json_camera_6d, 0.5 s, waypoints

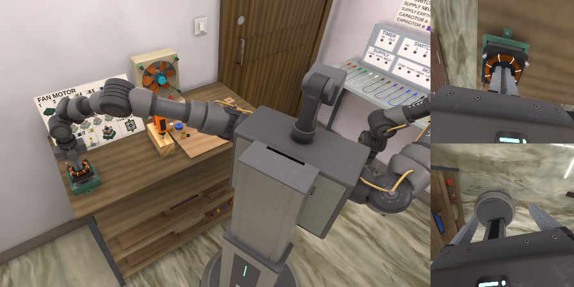R 559 145 1118, -3 74 68, 81 41 -42, 110. L -568 96 1127, -2 75 66, 84 -34 41, 8. Base. Camera 1762, 2 -74 -67
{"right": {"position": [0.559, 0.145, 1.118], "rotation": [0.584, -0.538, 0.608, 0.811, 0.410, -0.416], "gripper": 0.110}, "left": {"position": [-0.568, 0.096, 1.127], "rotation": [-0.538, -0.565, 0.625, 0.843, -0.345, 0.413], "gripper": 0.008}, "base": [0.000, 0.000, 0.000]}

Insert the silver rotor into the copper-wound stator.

{"right": {"position": [0.560, 0.145, 1.118], "rotation": [0.584, -0.538, 0.608, 0.811, 0.411, -0.416], "gripper": 0.110}, "left": {"position": [-0.567, 0.090, 1.121], "rotation": [-0.538, -0.580, 0.612, 0.843, -0.343, 0.415], "gripper": 0.023}, "base": [0.000, 0.000, 0.000]}
